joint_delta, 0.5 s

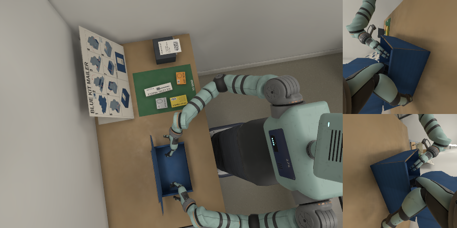R joints 29 30 -26 98 72 -70 -47, 517 -116 40, 55 -1 -84, 1 100 -1, 81, tips 13 -8 104, 18 86 105, 4 86 106. L joints 25 19 -14 97 70 -81 -54, 519 118 37, 57 1 -82, 0 100 1, 40, tips 13 -13 105, 18 -65 105, 3 -66 105. Torso joints 313. Base. Camera 516 -93 1209, -5 -15 -99, -98 18 2

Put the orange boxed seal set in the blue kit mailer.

R505561550602567396722500t500501500i500501500m500500500 L476571579620634419640499t500500500i500500500m500501500 B500500500
